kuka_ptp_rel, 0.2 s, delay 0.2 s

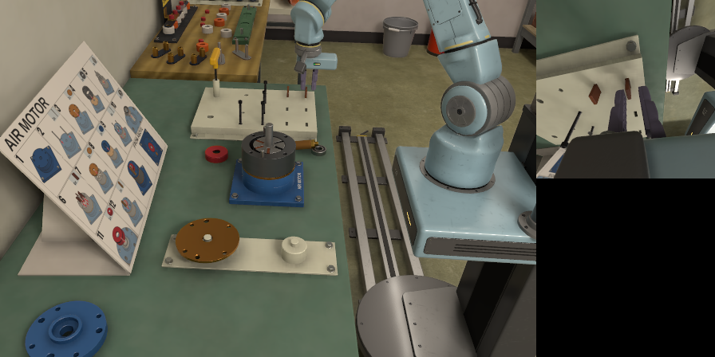R joints 49 30 15 115 -23 42 52, 417 -275 35, 1 0 -100, -100 -2 -1, 17. Torso joints 482. Base. Camera 447 932 574, 4 -81 -58, -100 -7 2

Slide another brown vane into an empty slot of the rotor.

PTP_REL {A1 -0.53, A2 0.02, A3 -0.42, A4 -0.05, A5 -0.50, A6 0.10, A7 0.53}
GRIP(0.0)
